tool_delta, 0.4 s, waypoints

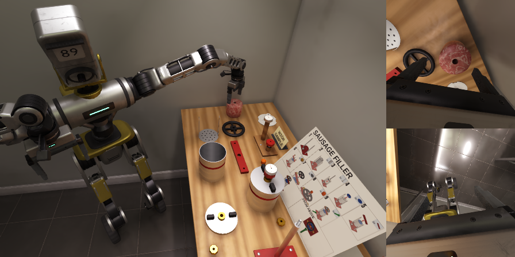R -390 528 422, 0 100 0, -80 0 -60, 110. L 233 758 1104, 0 100 0, 62 0 78, 110. Base. Camera 891, -1 67 74, 100 1 0

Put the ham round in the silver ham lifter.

R500500500500500500500 L502511523499500500500 B500500500
